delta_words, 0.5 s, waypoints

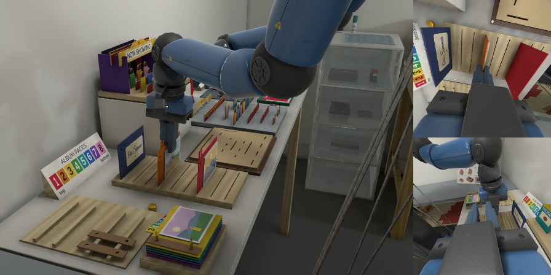R -10 287 951, -31 15 -94, -95 -3 31, 18. L -86 414 857, -5 100 2, 94 5 -33, 4. Base. Camera 509, 0 42 91, 100 0 0

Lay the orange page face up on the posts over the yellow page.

R right 0 L right 1 up 17 tipaway 0 close 4 B500500500
